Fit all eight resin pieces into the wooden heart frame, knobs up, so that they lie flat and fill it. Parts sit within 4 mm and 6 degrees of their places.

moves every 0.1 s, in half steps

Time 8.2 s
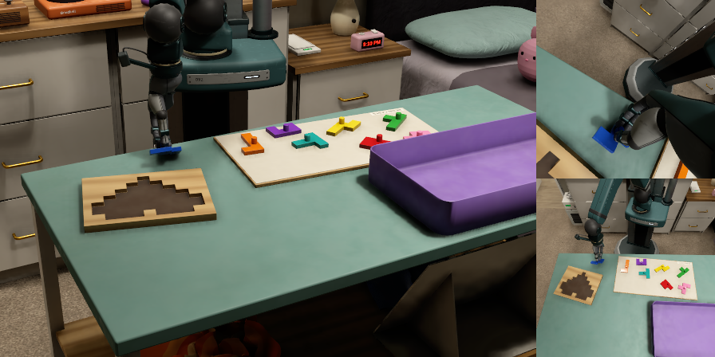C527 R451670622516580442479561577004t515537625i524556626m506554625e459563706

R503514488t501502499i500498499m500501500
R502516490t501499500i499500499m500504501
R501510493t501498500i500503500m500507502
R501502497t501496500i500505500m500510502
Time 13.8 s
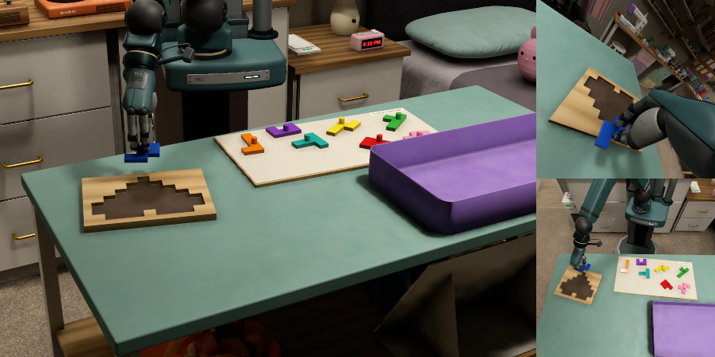C527 R444659598497600501490500401004t516537624i524556626m506556625e455567701

R446506379501496506500
R458520405
R471532434497498504500
R483532466
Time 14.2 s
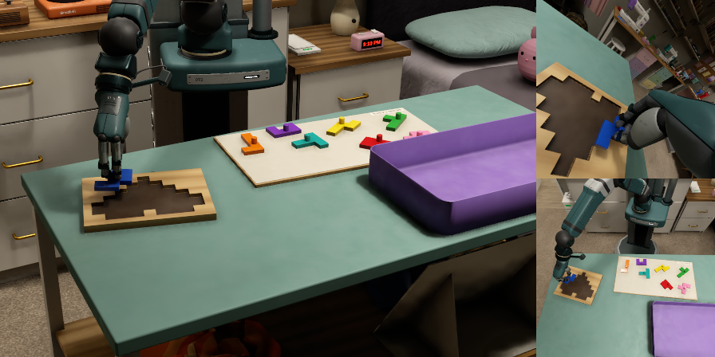C527 R433663574493600502492502400004t516537624i524556626m506556625e451582685

R494524487
R499512498
R500504500
hold
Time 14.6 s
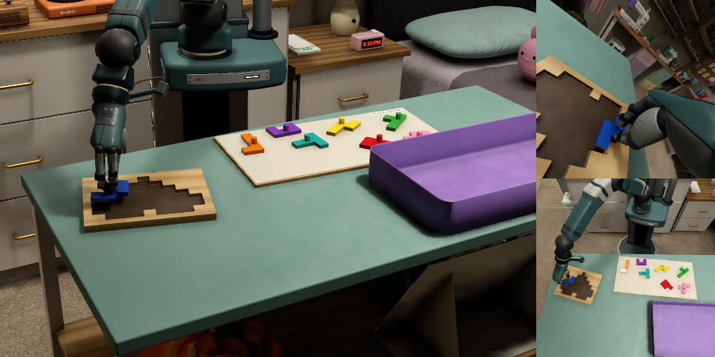C527 R432667572492600501492500400004t516537624i524556626m506556625e450584683

hold
R503500501501490506500
R503502501502482513500
R503504501503486510500
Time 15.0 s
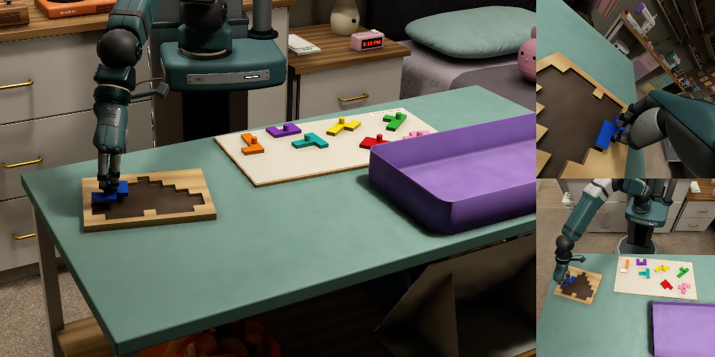C527 R433667573487599501500501400004t516537624i524556626m506556625e450584683

R501506502
R500506500
R500508500
R500510500
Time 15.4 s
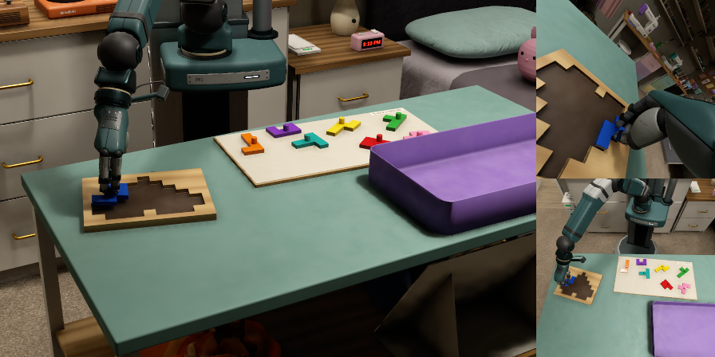C527 R433668573486599501501501400004t516537624i524556626m506556625e450585682

R500510500
R500508500
R500508500
R498508501
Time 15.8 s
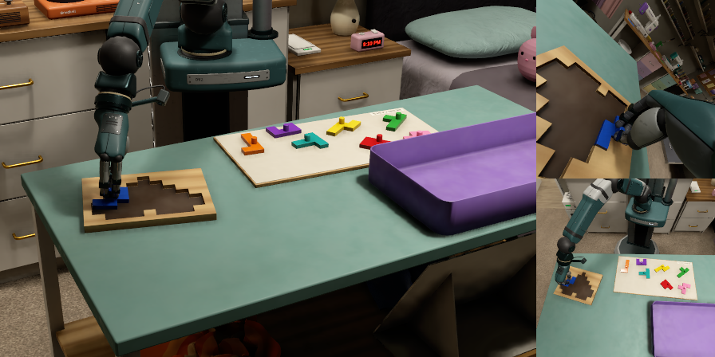C527 R433671573486599501501502400004t516537624i524556626m506556625e450586682

R498508501
R498506501
hold
hold
Rt500504499i500498499m500498499
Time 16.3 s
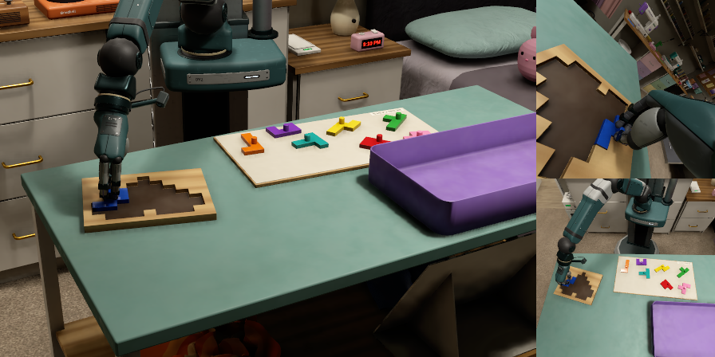C527 R432671573486599501501501400004t515537625i524555625m506556625e450586682

R498502501t500501500i500501500m500501500
Rt500498500i500502500m500502500
R498498501t500496500i500505500m500504500
R501486502t500492499i501509500m500508499
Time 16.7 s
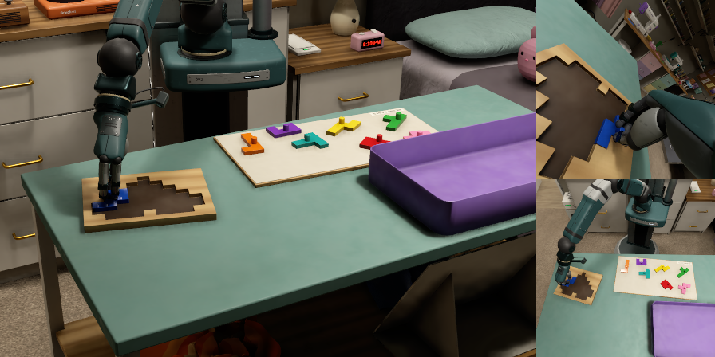C527 R432671573486599501501502400008t515535625i524557625m506558626e450586682

R504474503498500501500i500509500
R519460517494498501500t500496500i500505500m500504500
R541456534487494502500t500499500i499501500
R567466556479490503500
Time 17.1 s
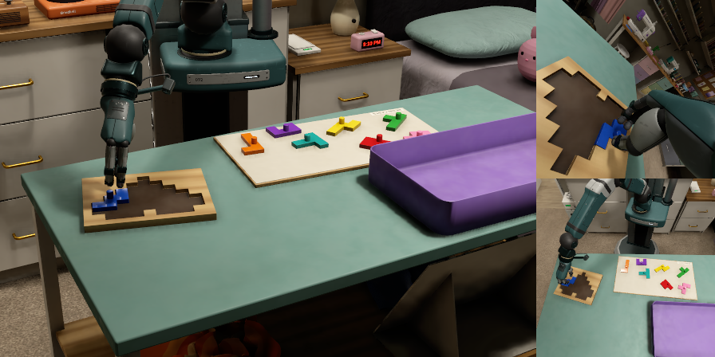C527 R437664576485599496503497400021t515529624i524565625m506565625e453578688

R589486575473486504500
R606498586470484503500
R613502592472482502500
R613502592479480501500
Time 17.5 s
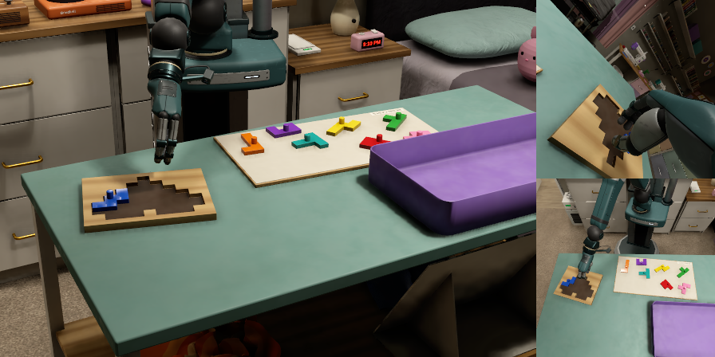C527 R457662593485595473514475404021t515529624i524564625m506565625e460564704

R611502588485478501500
R613502587491476500500
R615502587497476499500
R615502587502474499500
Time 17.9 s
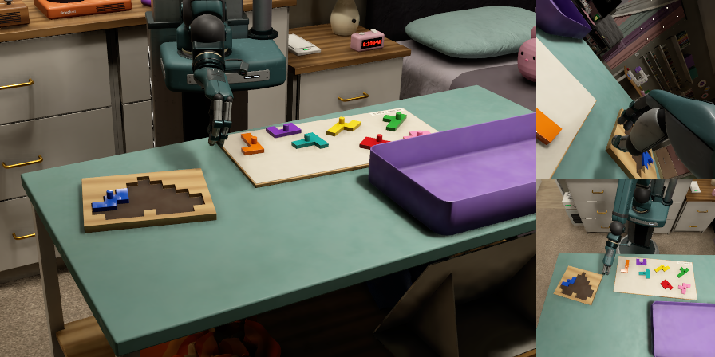C527 R480661612490592463530467410021t515529624i524564625m506565625e466558717

R617502586502472499500
R618502588503470501500
R617502586504470500500
R617500586510468502500
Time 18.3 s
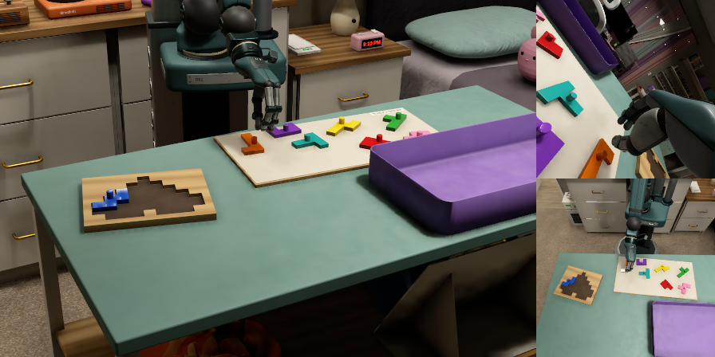C527 R503661630497593462548468418021t515529624i524564625m506565625e470555727

R619500585516468506500
R620500584523466511500
R620498582529466515500
R615498578528468516500
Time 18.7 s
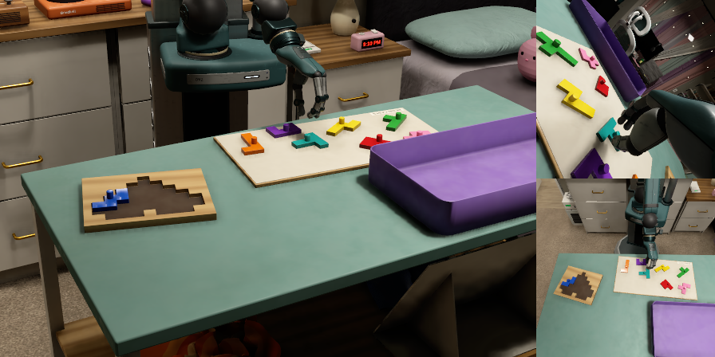C527 R526661648497597475568484429021t515529624i524564625m506565625e472554734

R604498572525472515500
R577500554519478511500
R552500535512486507500
R529500519
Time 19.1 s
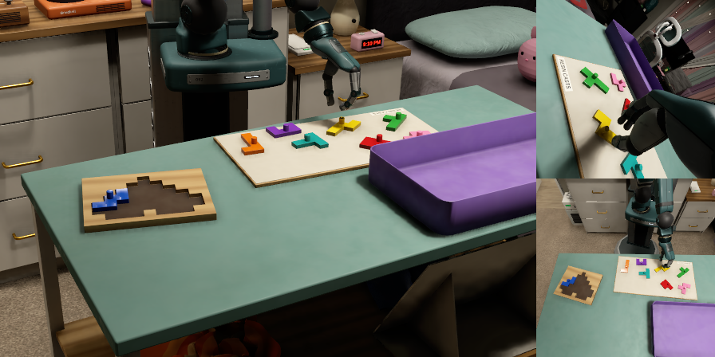C527 R542661660491599487580499440021t515529624i524564625m506565625e476554733

R513500509503498501500
hold
hold
hold
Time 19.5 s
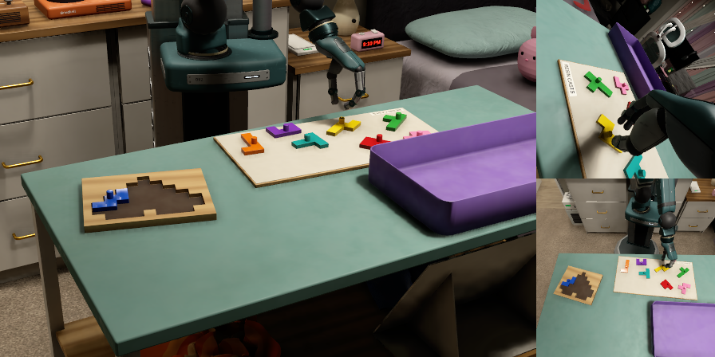C527 R543661661491599488580500440021t515529624i524564625m506565625e476554733

hold
R499518498
R499534498
R501538497
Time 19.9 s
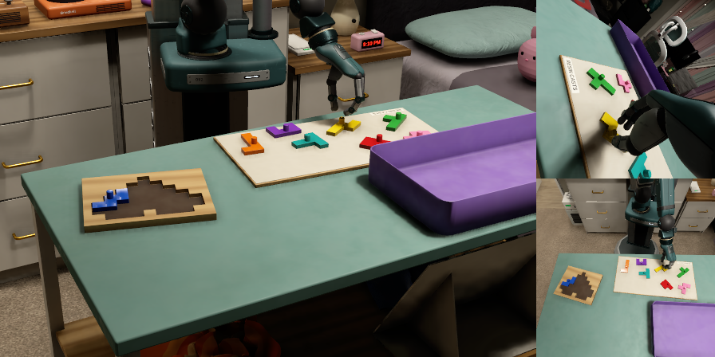C527 R543666661491599488580500440021t515529624i524564625m506565625e478555731

R502530499t500501500i500499500
R500520500t500504499m500498499
R500514500t500504500i500496500m500495500
Rt500504500i500496500
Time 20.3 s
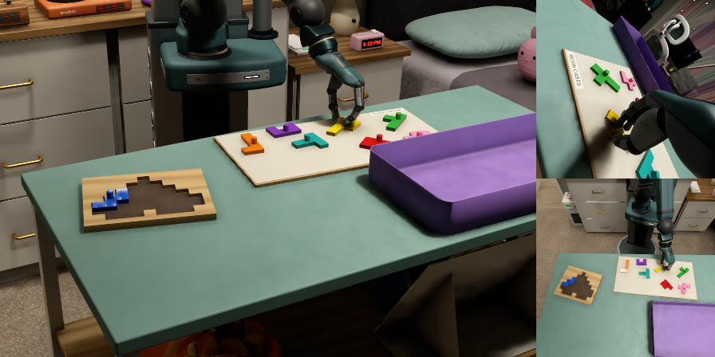C527 R544670661491599488580500440016t515532624i524563625m506563625e481556729

Ri500496500m500496500
Rt500503500i500495500m500495500
Rt500503500m500495500
Rt500503500i500495500m500495500
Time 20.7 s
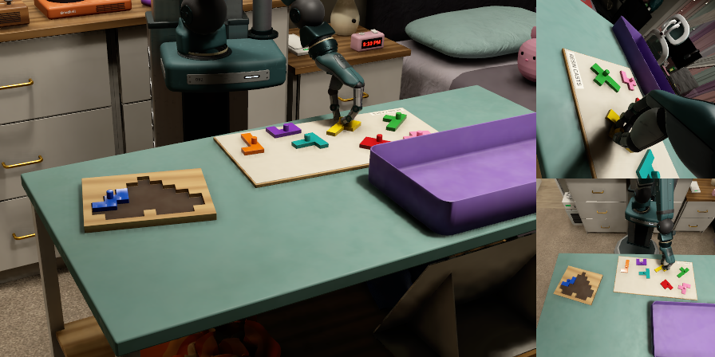C527 R544670661491599488580500440008t516535624i524557625m506557625e481556729

Rt500499500i500495500m500499500
Ri500495500
Rt500502499i500499499m500498499
Rt500508498i499499499m500496498
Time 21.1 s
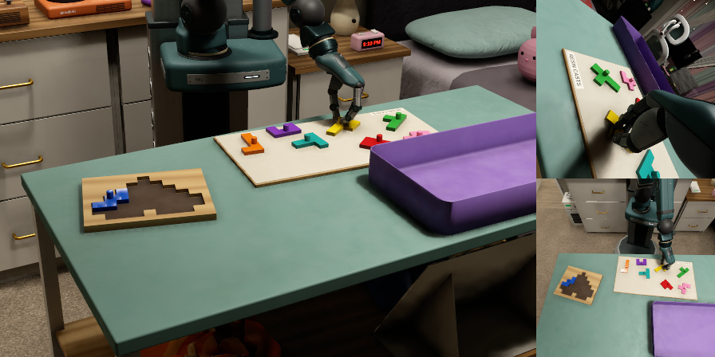C527 R544670661491599488580500440006t515534624i524554625m506556625e481556729

R498498501t500507499i499501499m500497499
R498486501i499499500
R497468499500502500500t500505499i500498499
R490446494505510497500i500497499m500496498
